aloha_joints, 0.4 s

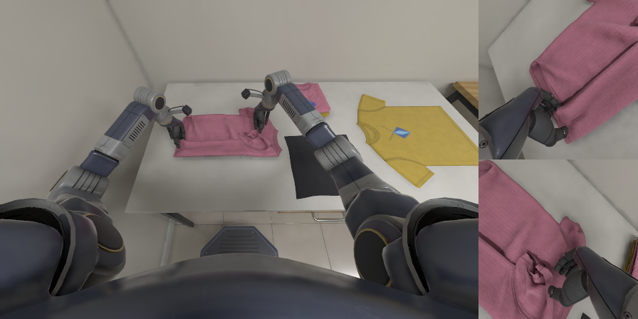R joints 11 60 -52 52 45 -85 19, 591 -89 843, -45 1 -89, 88 18 -44, 31, tips 15 24 124, 21 70 125, 4 69 125, -13 69 122, -28 71 109. L joints 47 58 -72 77 50 -88 21, 516 261 836, -45 1 -89, -89 3 45, 31, tips 15 -24 125, 21 -70 125, 4 -70 125, -13 -68 121, -28 -71 110. Torso joints 566. Base. Head 0 60. Camera 101 1 1410, 50 0 -87, 0 -100 0
[0.812, 1.005, -1.252, 1.347, 0.877, -1.540, 0.362, 0.32, 0.015, -0.024, 0.125, 0.021, -0.070, 0.125, 0.004, -0.070, 0.125, -0.013, -0.068, 0.121, -0.028, -0.071, 0.110, 0.200, 1.051, -0.900, 0.915, 0.781, -1.482, 0.326, 0.32, 0.015, 0.024, 0.124, 0.021, 0.070, 0.125, 0.004, 0.069, 0.125, -0.013, 0.069, 0.122, -0.028, 0.071, 0.109, 0.566, 0.000, 0.000, 0.000, -0.002, 1.048]

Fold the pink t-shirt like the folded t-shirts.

[0.840, 0.971, -1.256, 1.392, 0.795, -1.420, 0.371, 0.31, 0.015, -0.025, 0.125, 0.021, -0.069, 0.125, 0.004, -0.069, 0.125, -0.013, -0.069, 0.121, -0.028, -0.071, 0.109, 0.223, 1.023, -0.916, 0.975, 0.705, -1.368, 0.341, 0.31, 0.015, 0.025, 0.124, 0.021, 0.069, 0.125, 0.004, 0.069, 0.125, -0.013, 0.069, 0.122, -0.028, 0.072, 0.109, 0.566, 0.000, 0.000, 0.000, 0.000, 1.046]
